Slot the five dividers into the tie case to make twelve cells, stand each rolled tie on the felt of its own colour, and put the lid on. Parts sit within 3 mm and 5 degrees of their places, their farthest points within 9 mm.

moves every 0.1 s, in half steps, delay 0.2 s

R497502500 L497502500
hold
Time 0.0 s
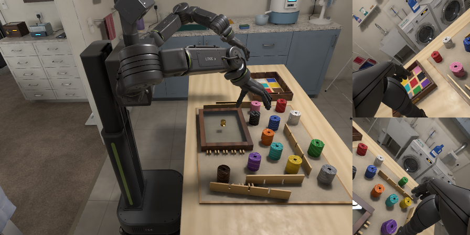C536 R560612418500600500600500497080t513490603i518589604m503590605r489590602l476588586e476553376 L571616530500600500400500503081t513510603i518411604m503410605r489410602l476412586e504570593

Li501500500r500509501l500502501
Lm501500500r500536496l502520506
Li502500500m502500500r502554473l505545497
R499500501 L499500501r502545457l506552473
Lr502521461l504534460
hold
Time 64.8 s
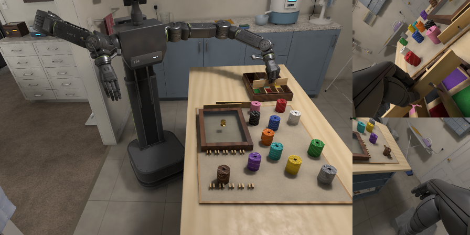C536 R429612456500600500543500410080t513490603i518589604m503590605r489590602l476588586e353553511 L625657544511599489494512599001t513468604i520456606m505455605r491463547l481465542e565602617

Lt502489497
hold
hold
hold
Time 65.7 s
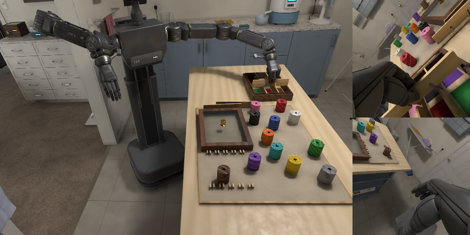C536 R429612456500600500543500410080t513490603i518589604m503590605r489590602l476588586e353553511 L626657544510599492500508600001t513469605i520456606m505455605r491463547l481465542e566603614

L499506501
L499506501
L499508501
L499508501
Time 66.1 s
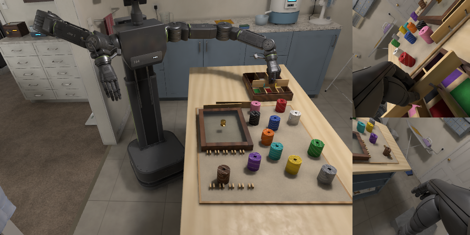C536 R429612456500600500543500410080t513490603i518589604m503590605r489590602l476588586e353553511 L625658544510599495502505600001t513469605i520456606m505455605r491463547l481465542e566603613

L499510501
L499510501t501489496i498507497
hold
hold
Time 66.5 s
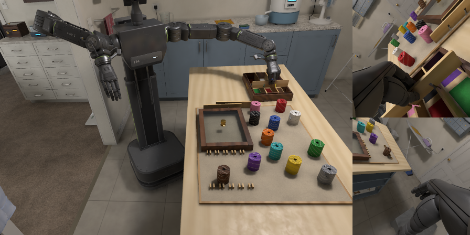C536 R429612456500600500543500410080t513490603i518589604m503590605r489590602l476588586e353553511 L625659544510599495502505600001t513469605i520456606m505455605r491463547l481465542e566603612

hold
hold
Lt503482492i498510496m500507496r500501501l501500501
L497502503499500499500t504472486i497515493m499512493
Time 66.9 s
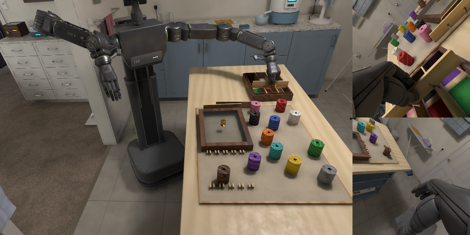C536 R429612456500600500543500410080t513490603i518589604m503590605r489590602l476588586e353553511 L625660544510599495502505600001t512468605i520456606m505455605r491463547l481465542e566604612

L497502503497500497500t505470484i496517492m499513492
L496504501499500496500
L496506501499500496500r500499499
L496510501499500496500
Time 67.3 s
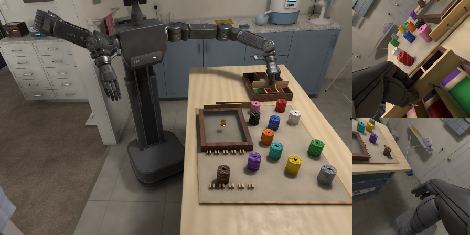C536 R429612456500600500543500410080t513490603i518589604m503590605r489590602l476588586e353553511 L625660544511599494502506600000t512467604i518456606m507455605r491464548l482465543e566604613

L497510503
L499510501500500497500
hold
L499504501
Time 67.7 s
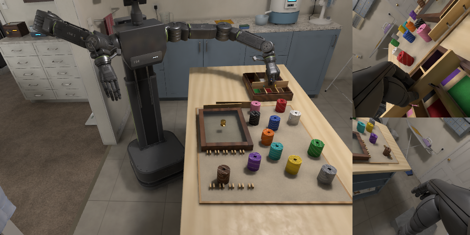C536 R429612456500600500543500410080t513490603i518589604m503590605r489590602l476588586e353553511 L625661544513599494502506600000t512467604i520456606m506455605r491463547l482465543e566604614

hold
hold
hold
L500502503497500500500
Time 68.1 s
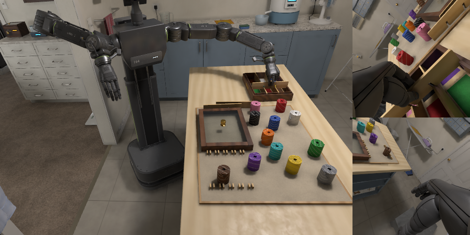C536 R429612456500600500543500410080t513490603i518589604m503590605r489590602l476588586e353553511 L625661544513599494502506600000t512467604i520456606m506455605r491463547l482465543e566604614

L501502504494500500500
L500504506493500501500
hold
L500508503
L499510501
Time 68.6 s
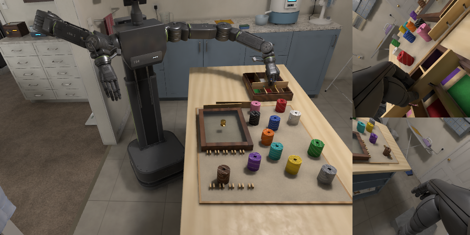C536 R429612456500600500543500410080t513490603i518589604m503590605r489590602l476588586e353553511 L625662544513599491502509600000t512467604i520456606m506455605r491463547l482465543e566604615

L499512501
L499514501
L499516501
L499518501
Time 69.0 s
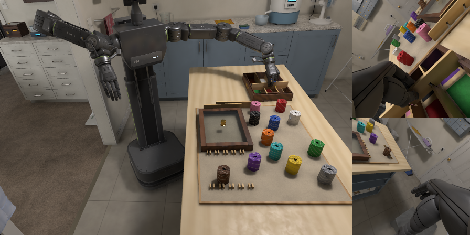C536 R429612456500600500543500410080t513490603i518589604m503590605r489590602l476588586e353553511 L625663544513599491502509600000t512467604i520456606m506455605r491463547l482465543e566605615

L499518501
L499518501
L499518501
L499518501
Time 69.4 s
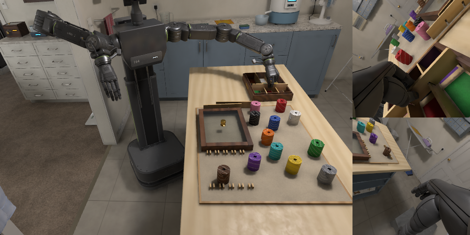C536 R429612456500600500543500410080t513490603i518589604m503590605r489590602l476588586e353553511 L625665544513599491502509600000t512467604i520456606m506455605r491463547l482465543e566606614

L499520501
L499518501
L499518501
L499518501
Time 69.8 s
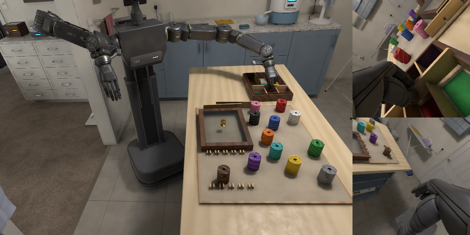C536 R429612456500600500543500410080t513490603i518589604m503590605r489590602l476588586e353553511 L625667544513599491502509600000t512467604i520456606m506455605r491463547l482465543e565606613

L499520501
L499518501
L499514501
hold
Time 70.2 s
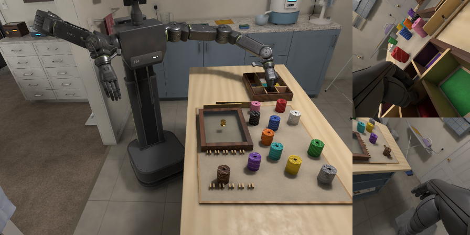C536 R429612456500600500543500410080t513490603i518589604m503590605r489590602l476588586e353553511 L625670544513599491502509600000t512467604i520456606m506455605r491463547l482465543e565608612

L500502500
hold
hold
hold
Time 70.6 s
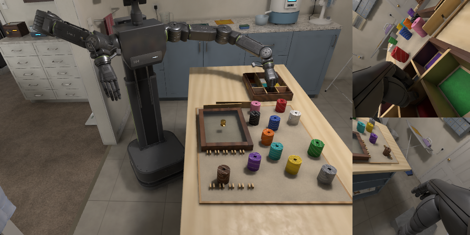C536 R429612456500600500543500410080t513490603i518589604m503590605r489590602l476588586e353553511 L625670544513599491502509600000t512467604i520456606m506455605r491463547l482465543e565608612

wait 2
L499502501t504474487i496516493m499512493
L499500501t502488495i499507497m499506497
Lt500501500i499500500m501500500
L499498501i499499500m504499500
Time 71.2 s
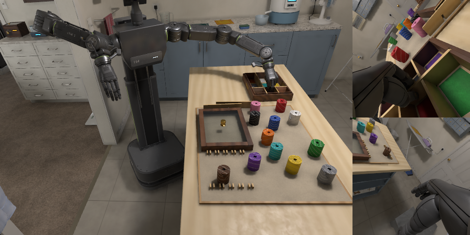C536 R429612456500600500543500410080t513490603i518589604m503590605r489590602l476588586e353553511 L625670544513599491502509600000t512467604i521456606m502455605r491463547l482465543e565608612

L499486501t500501500i500498500m502498500
L499470501t500501500i500497500m501498500
L499440501500500500500t500503500i500495500m500496500
L492420497500502500500m500498500r500500501l500500501
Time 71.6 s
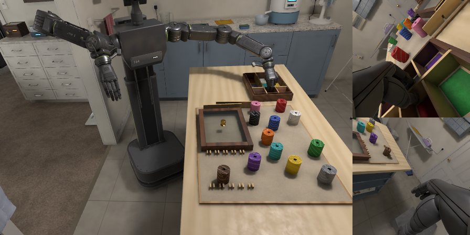C536 R429612456500600500543500410080t513490603i518589604m503590605r489590602l476588586e353553511 L625668544513599491502509600004t512470604i520453606m506453605r491463547l482465543e565607613

L468420489500512503500t500507500i500492499m500493500r500500503l500501503
L436434478498522504500t500502500i500498499m500498500r500501504
L404458467497534506500t500506500i500494499m500493500r500502506l501502503
L381478457495542507500t500502500i500498500m500498500r500502503l501501503
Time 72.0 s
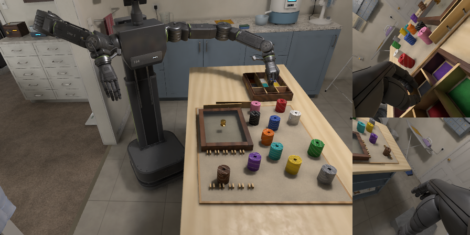C536 R429612456500600500543500410080t513490603i518589604m503590605r489590602l476588586e353553511 L623658543512599490504509599014t512474604i520447606m506448605r491464549l482466545e565604616

L366490453494548508500t500507500i500493500m500493500r500500502
L359498451494550508500t501502500i500498500m500498500r500500502
L356500448494552508500t501507500i500493500m500493500l500500502
L355500446495552510500t500502500i500498500m500498500r500501502
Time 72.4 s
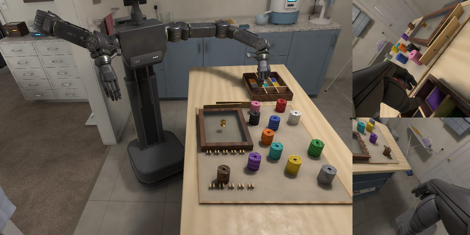C536 R429612456500600500543500410080t513490603i518589604m503590605r489590602l476588586e353553511 L606654537507599487524511596024t512479604i520442605m506442605r491465553l482467548e565602620

L355502446495552510500t500507500i500493500m500493500e505500479
L355502446497550511500t500502500i500498500m500498500
L356502448497550511500t500507500i500494500m500494500
L355502446497550511500t500502500i500499500m500498500
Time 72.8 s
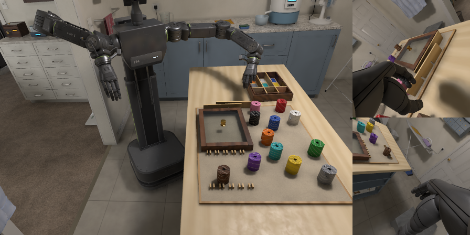C536 R429612456500600500543500410080t513490603i518589604m503590605r489590602l476588586e353553511 L582654528498599483551515585036t513485604i520436605m506436605r492466556l482467550e565602618

L356500448497550511500t500507500i500494500m500494500
L356500445498552510500t500502500i500498500m500498500
L358500447498550510500t500507500i500493500m499494500
L360500447501550510500t500502500i500498500m499498500
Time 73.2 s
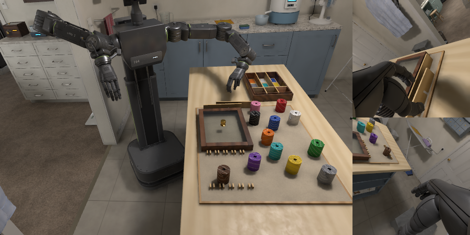C536 R429612456500600500543500410080t513490603i518589604m503590605r489590602l476588586e353553511 L563654520490598484568519571044t512489604i520432605m506432605r492466556l482467550e566603613

L370502451500544508500t500506500i500494500m500494500e497512418
L384502457500538508500t500502500i500499500m500498500e494512423
L409508467500530506500t500504500i500496500m500496500
L434512479500524506500
